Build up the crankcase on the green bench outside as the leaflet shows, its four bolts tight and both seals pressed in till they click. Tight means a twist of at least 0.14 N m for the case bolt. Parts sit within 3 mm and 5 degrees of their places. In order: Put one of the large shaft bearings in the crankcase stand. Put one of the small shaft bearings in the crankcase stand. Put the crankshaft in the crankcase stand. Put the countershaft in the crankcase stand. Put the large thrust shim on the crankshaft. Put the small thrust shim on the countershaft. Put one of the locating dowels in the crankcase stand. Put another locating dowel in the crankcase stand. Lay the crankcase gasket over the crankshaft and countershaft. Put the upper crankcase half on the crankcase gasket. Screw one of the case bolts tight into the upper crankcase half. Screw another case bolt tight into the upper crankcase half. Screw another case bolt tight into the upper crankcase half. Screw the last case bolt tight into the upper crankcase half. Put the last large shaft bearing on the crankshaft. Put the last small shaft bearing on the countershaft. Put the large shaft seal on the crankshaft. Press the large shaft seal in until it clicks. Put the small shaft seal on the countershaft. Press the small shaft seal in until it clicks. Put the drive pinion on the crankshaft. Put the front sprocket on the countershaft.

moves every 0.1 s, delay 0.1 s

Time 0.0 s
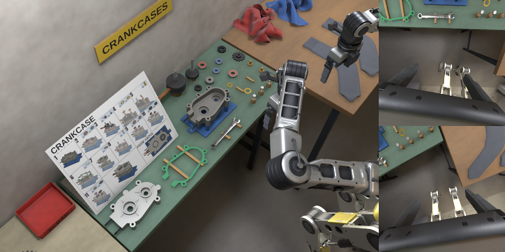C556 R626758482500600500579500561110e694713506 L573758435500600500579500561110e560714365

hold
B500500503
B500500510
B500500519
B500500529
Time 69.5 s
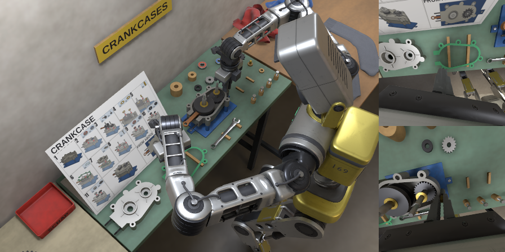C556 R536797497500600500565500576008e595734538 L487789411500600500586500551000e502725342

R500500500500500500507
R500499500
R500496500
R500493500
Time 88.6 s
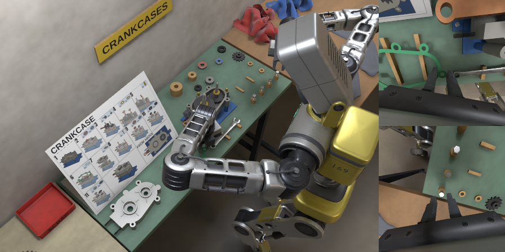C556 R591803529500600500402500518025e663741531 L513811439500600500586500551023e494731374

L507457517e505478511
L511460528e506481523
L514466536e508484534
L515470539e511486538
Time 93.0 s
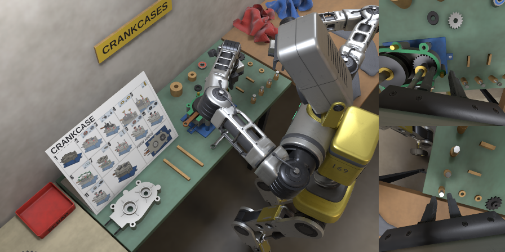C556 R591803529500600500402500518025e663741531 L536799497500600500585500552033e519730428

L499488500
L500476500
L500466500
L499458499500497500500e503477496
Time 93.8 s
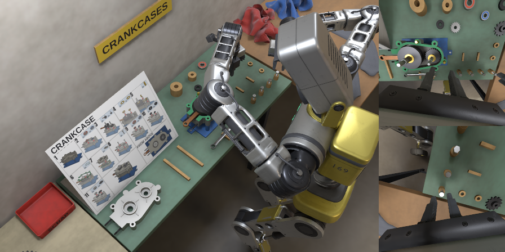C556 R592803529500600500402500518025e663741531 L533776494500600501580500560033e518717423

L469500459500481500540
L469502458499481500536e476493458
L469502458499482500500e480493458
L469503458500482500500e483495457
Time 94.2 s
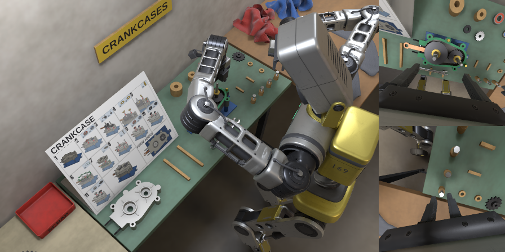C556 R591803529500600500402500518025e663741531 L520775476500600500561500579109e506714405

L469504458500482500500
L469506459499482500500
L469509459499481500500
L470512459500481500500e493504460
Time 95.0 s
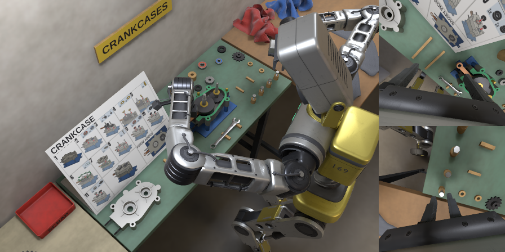C556 R591803529500600500402500518025e663741531 L494783440500600500509500600110e497716368

L470516461500482500500
L470516461500482500500
L470516460499482500500
L470516460499482500500
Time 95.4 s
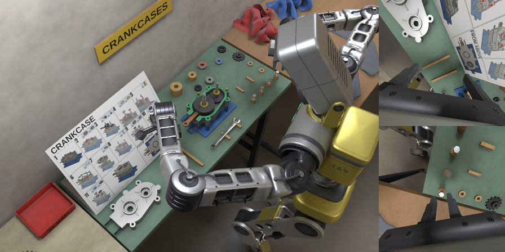C556 R591803529500600500402500518025e663741531 L481790422500600501480499598110e498721353

L470516460500481501500
L470516460500481501500e507508478
L471516460500482500500
L471515461500482500500
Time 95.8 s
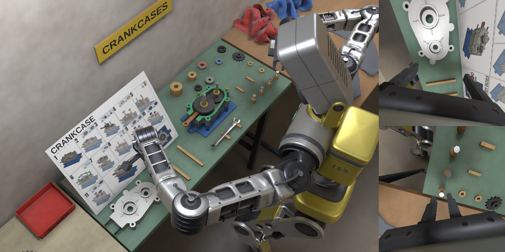C556 R591803529500600500402500518025e663741531 L468797404500600500453500588110e501726342

L471516461499482500500
L473514465499484500500
L478512471500486500500
L485508480500490501500
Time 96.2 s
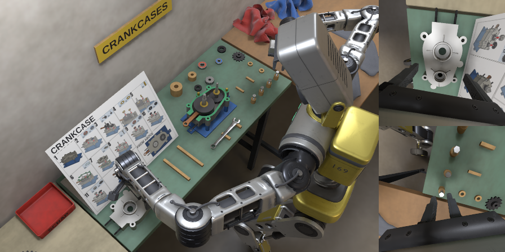C556 R591803529500600500402500518025e663741531 L456804387501600500432500573110e503731336

L491504488500494501500
L495501495
hold
L500501500
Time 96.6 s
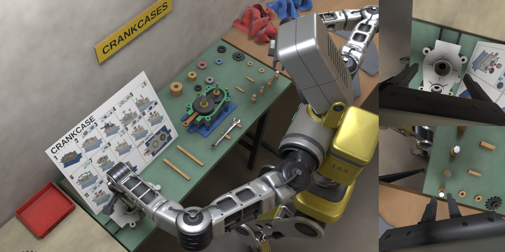C556 R591803529500600500402500518025e663741531 L451806381500600500424500565110e504732335

hold
L501500500
hold
hold
hold
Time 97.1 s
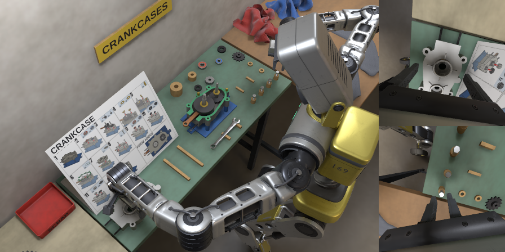C556 R591803529500600500402500518025e663741531 L451806381500600500425500566110e504732335

L500505501
L500512501
L500520500
L500524500
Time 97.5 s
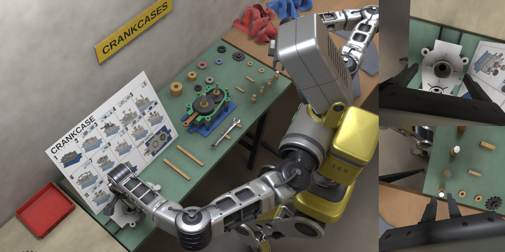C556 R591803529500600500402500518025e663741531 L451810381500600500424500566110e503733335

L500520500
L500513500
L500506500
hold
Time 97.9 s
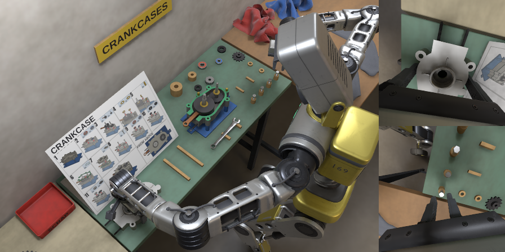C556 R591803529500600500402500518025e663741531 L451818381500600500425500566110e502736337

hold
L500500501500500500484
hold
L500500500
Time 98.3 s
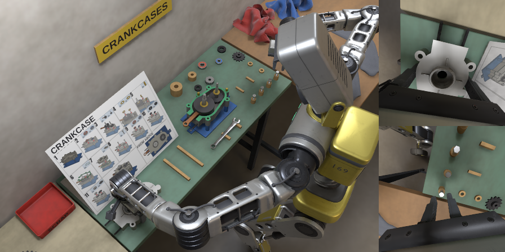C556 R591803529500600500402500518025e663741531 L451818381500600500425499566102e502736337

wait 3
L500495500
L501488501
L504477507
R501500500 L509469515
L517468526
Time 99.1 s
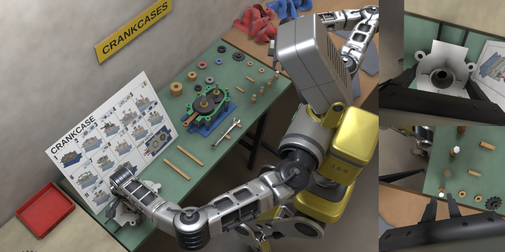C556 R591803529500600500402500518025e663741531 L452814382500600500425500566103e503735336

L523473536
L527477540
L527477540e494487516
L527477540e494485519
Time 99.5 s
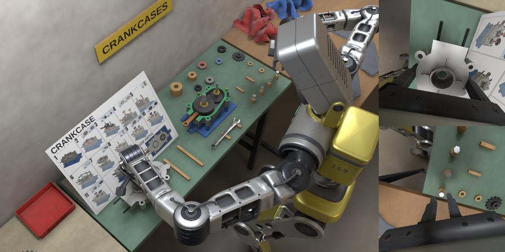C556 R591803529500600500402500518025e663741531 L461802396499600500424500566103e502731339

L527477540e494486521
L527478540e494488523
L527478540e494487526
L527478539e495487528
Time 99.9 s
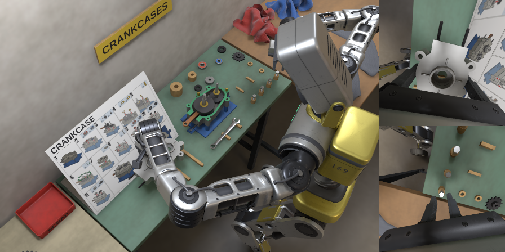C556 R591803529500600500402500518025e663741531 L472793414499600500424500565103e499725348

L527477540e497485530
L527478540e498486532
L527477540e500486533
L527478539e501488535
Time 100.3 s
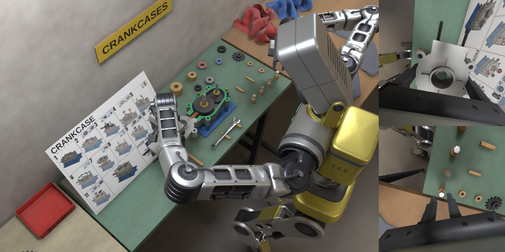C556 R591803529500600500402500518025e663741531 L484784431499600500424500565103e497719361

L527480540e503488537
L527483541e505489539
L528486542e508491540
L529490542e510493541
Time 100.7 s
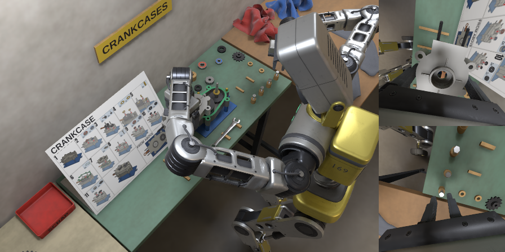C556 R591803529500600500402500518025e663741531 L496777449500600500424500565103e498713378

L529493542e512496542
L528495542e514498543
L527499540e515501540
L520509531
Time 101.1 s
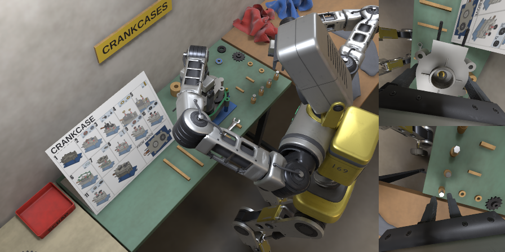C556 R591803529500600500402500518025e663741531 L508774468499600499424500565103e503711397

L513519519
L505519508
L502513502500499499500
L500505499
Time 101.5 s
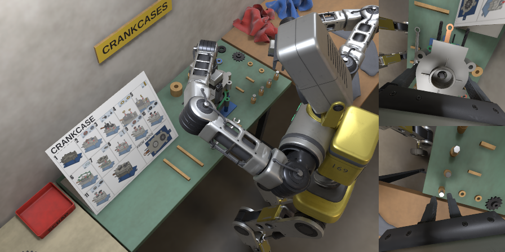C556 R591803529500600500402500518025e663741531 L514781478499600500424500566103e506715407

hold
hold
L501498500501500500500
hold
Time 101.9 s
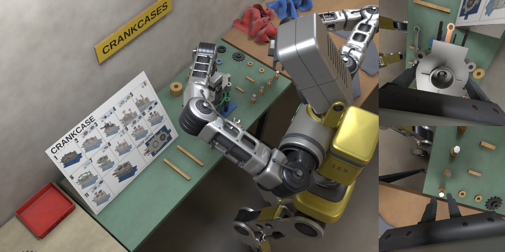C556 R591803529500600500402500518025e663741531 L514783478500600499424500565103e506716407

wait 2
L500498500
L500500500
L500504500
L500509500
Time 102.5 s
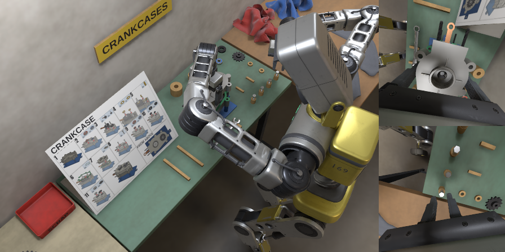C556 R592803529500600500402500518025e663741531 L514783478500600500424500565103e506717407

L501513500501501499500
L501515500
L500515500500500500500
L500512500
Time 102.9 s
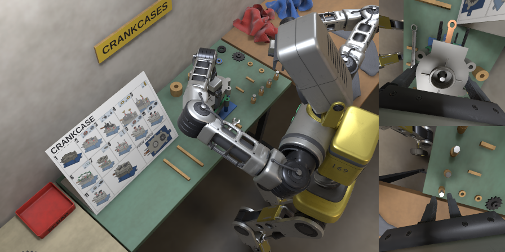C556 R591803529500600500402500518025e663741531 L514789478500600500424500565103e505720407

L501508500e500503502
L500505500e500501501
L500504500e500501501
L500504500e500502501
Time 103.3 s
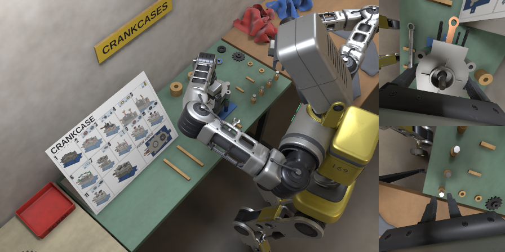C556 R591803529500600500402500518025e663741531 L514795478500600500424500565103e505722408

L500504500e499503500
L500503500e499502500
hold
hold
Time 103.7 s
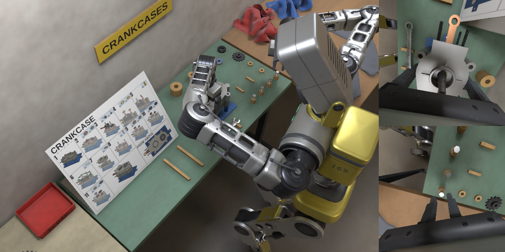C556 R591803529500600500402500518025e663741531 L514797478500600500424500565103e505723409

hold
L501501500500500500510
hold
hold
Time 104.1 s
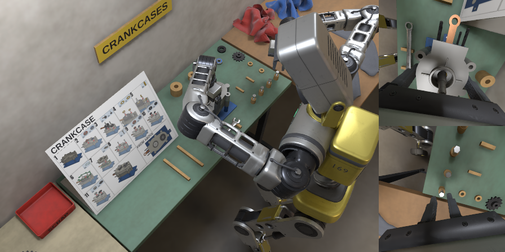C556 R592803529500600500402500518025e663741531 L514797478500600500424500565105e505723409

L500501499
hold
hold
L500500500
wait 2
R500503500 L500494500
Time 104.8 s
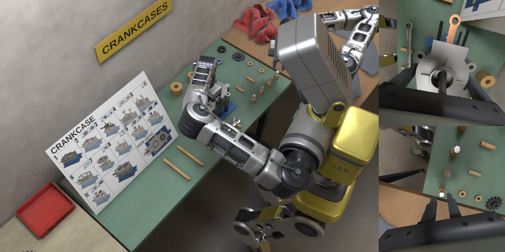C556 R592803529500600500402500518025e663741531 L514797478500600500424500565110e505723409

R500506500 L500486500
R500510500 L500474500
R500513500 L500464499
R501511500 L499458497e504478493
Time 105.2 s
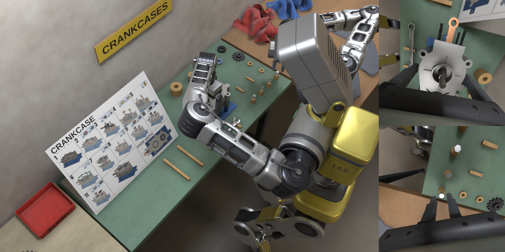C556 R591806529500600500402500518025e663741532 L514791478500600500424500565110e505721408

R501507500500500500481 L496460492e503478489
R500504500 L490473478
L484488464
L480497455
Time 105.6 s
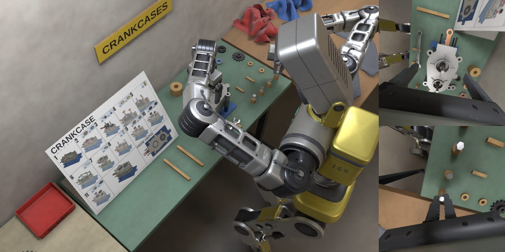C556 R592809529500600500402500518012e663741532 L513776473500600500424500565110e505712401

L479499451
L479499450e491498450
L478500450e495498451
L478500451
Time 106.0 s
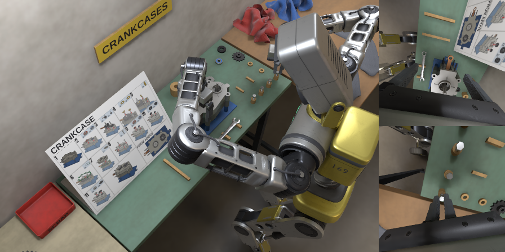C556 R592809529500600500402500518012e662741532 L504774452500600501424499565110e499711380

L478499451
L479499450
L479500451
L481500456
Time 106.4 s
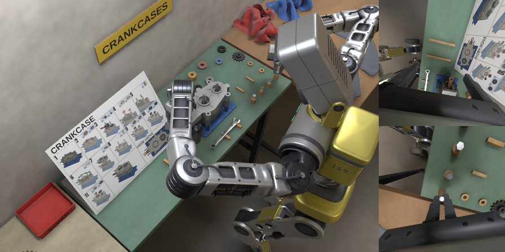C556 R592809529500600500402500518012e662741532 L494774430500600501424499565110e499714358

L484500462e509507467
L489499473
L493499484
L496500493
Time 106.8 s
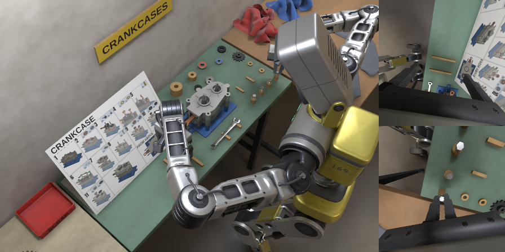C556 R592809529500600500402500518012e662741532 L488774413500600501424499565110e503718342

hold
L500500501
hold
hold
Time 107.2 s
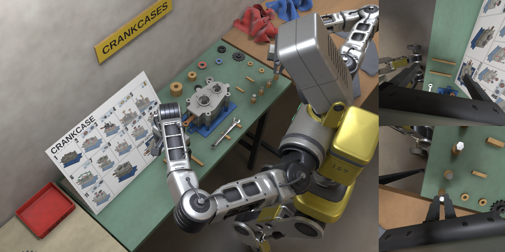C556 R592809529500600500402500518012e662741532 L487774411500600500424500565110e504718341

hold
R500496500
R500488500500499500500
R499476499500495500500
R496467497500490500500
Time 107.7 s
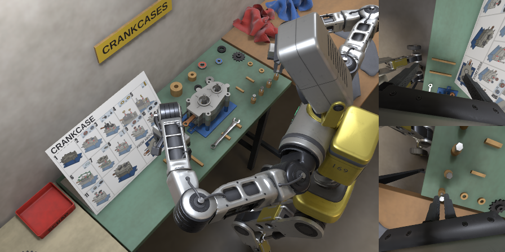C556 R592807529500600500402500518012e663741532 L487774411500600500424500565110e504718341

R485468489500481500500
R472474479500472500500
R464480473500467500500
R461483470500466500500e448491521 Le500500501
